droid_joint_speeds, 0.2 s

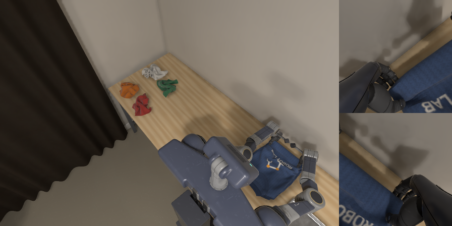R joints 7 67 -85 28 63 -50 27, 674 -117 84, -23 -1 -97, 97 3 -23, 38, tips 15 20 124, 21 72 126, 4 73 125, -14 73 123, -30 73 111. L joints -22 61 57 26 -48 -53 -2, 674 92 83, -23 1 -97, -97 3 23, 39, tips 15 -21 125, 21 -76 125, 4 -75 126, -13 -74 123, -29 -74 111. Torso joints 723. Base. Camera -204 -191 1516, 27 54 -80, 79 -60 -13

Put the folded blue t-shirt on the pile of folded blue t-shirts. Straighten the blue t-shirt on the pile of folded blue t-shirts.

[-0.01, 0.00, 0.03, -0.04, 0.02, 0.03, -0.05, 0.45, 0.000, 0.000, 0.000, 0.000, 0.000, 0.000, -0.003, 0.019, -0.002, 0.003, 0.023, -0.003, 0.003, 0.016, -0.008, 0.02, 0.03, -0.03, -0.04, -0.04, 0.01, 0.03, 0.45, 0.000, 0.000, 0.000, 0.000, 0.000, 0.000, 0.000, -0.009, 0.001, -0.004, -0.016, -0.003, 0.005, -0.026, -0.007, 0.000, 0.000, 0.000, 0.00]
